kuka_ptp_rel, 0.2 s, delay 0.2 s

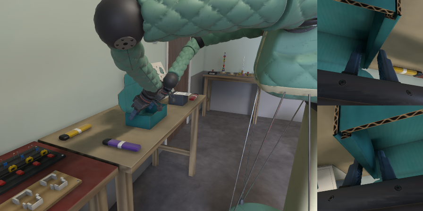R joints 81 40 -116 117 28 -70 105, 716 -137 827, 58 -6 -81, 10 100 0, 30. L joints 84 36 -119 114 30 -62 98, 735 90 837, 58 -6 -81, 10 100 0, 30. Torso joints 763. Base. Camera 296 978 1202, 30 -91 -30, -95 -32 0

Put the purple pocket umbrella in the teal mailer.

R: PTP_REL {A1 3.10, A2 1.72, A3 1.02, A4 1.36, A5 10.15, A6 0.62, A7 -4.64}
L: PTP_REL {A1 3.37, A2 1.28, A3 0.20, A4 0.77, A5 10.58, A6 0.75, A7 -5.46}
SET_torso({t1 -2.4})
